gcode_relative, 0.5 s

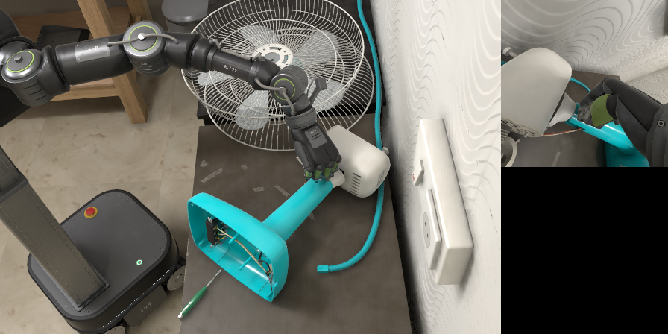R 396 -663 103, -12 4 -99, -15 -99 -3, 3, tips 12 37 113, 20 62 112, 7 50 62, -12 48 55, -26 46 51. Camera -128 -1172 1102, 34 51 -79, 72 -69 -13

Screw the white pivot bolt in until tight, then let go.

G91 G1 X0.0 Y0.0 Z0.0 A0.0 B0.0 C0.0 S15.9
M100 (thumb) 2.7 -10.1 0.5
M100 (index) -2.3 8.1 1.6
M100 (middle) 0.0 0.0 4.7
M100 (ring) 0.0 -0.3 4.8
M100 (little) -0.4 -1.2 3.7
